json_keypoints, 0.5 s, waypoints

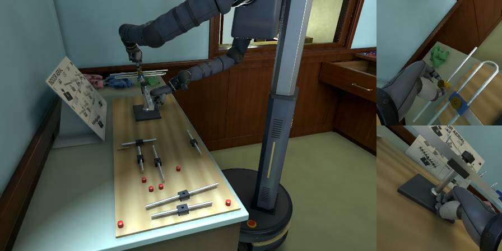R 474 166 790, 26 25 -93, 71 60 36, 0, tips 34 68 98, 20 42 63, 5 40 64, -10 37 58, -22 37 54. L 628 42 955, 0 0 -100, -37 93 0, 9, tips 15 -30 124, 15 -64 125, 7 -44 64, -10 -41 57, -21 -41 51. Base. Camera -166 1140 1298, 37 -80 -46, -91 -42 -1
{"right": {"points": [443.1, 136.6, 902.5, 467.0, 160.0, 786.8, 481.3, 172.0, 793.9], "thumb": [34.1, 67.5, 98.2], "index": [20.3, 42.4, 63.3], "middle": [5.2, 40.1, 63.9], "ring": [-9.8, 37.3, 58.4], "little": [-22.1, 37.4, 54.5]}, "left": {"points": [628.7, 41.8, 1074.8, 623.1, 55.5, 954.9, 633.8, 28.8, 954.8], "thumb": [15.1, -30.5, 124.0], "index": [15.2, -64.5, 125.2], "middle": [6.9, -44.0, 63.6], "ring": [-9.5, -41.3, 57.0], "little": [-21.5, -40.7, 51.3]}, "base": [0.0, 0.0, 0.000]}

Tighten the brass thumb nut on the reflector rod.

{"right": {"points": [441.8, 134.8, 888.1, 465.8, 155.4, 771.9, 480.1, 167.6, 778.7], "thumb": [32.9, 57.7, 105.7], "index": [20.3, 41.7, 64.3], "middle": [5.2, 39.9, 64.2], "little": [-21.6, 37.3, 55.2]}, "left": {"points": [630.3, 42.1, 1073.6, 615.5, 54.0, 953.7, 643.8, 30.8, 953.5], "thumb": [15.7, -25.8, 124.0], "index": [14.9, -69.3, 125.2], "middle": [6.9, -43.5, 64.8], "ring": [-9.6, -41.3, 57.2], "little": [-20.9, -40.3, 51.6]}, "base": [0.0, 0.1, 0.000]}
